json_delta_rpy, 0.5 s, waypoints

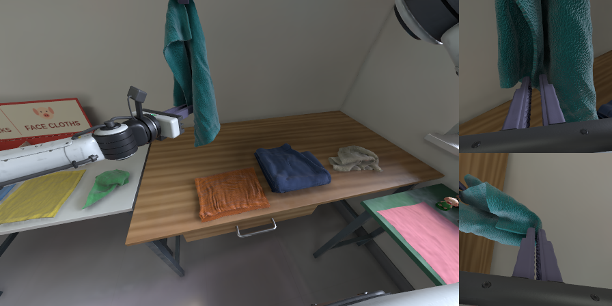R 647 -17 1407, 81 11 -58, 57 7 82, 4. L 658 22 1134, 84 -52 -17, -53 -85 0, 14. Base. Head -12 42. Camera 152 -17 1371, 73 -15 -67, -21 -98 0

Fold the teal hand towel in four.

{"right": {"position": {"x": -0.3, "y": -0.8, "z": -0.4}, "rotation": {"roll": -0.2, "pitch": 0.1, "yaw": -0.1}, "grip": 0.01}, "left": {"position": {"x": -0.4, "y": -2.0, "z": 2.0}, "rotation": {"roll": 0.0, "pitch": -0.1, "yaw": 0.0}}, "base": {"forward": 0.1, "left": 0.0, "turn_left": 0.0}, "head": {"pan": 0.1, "tilt": -0.1}}
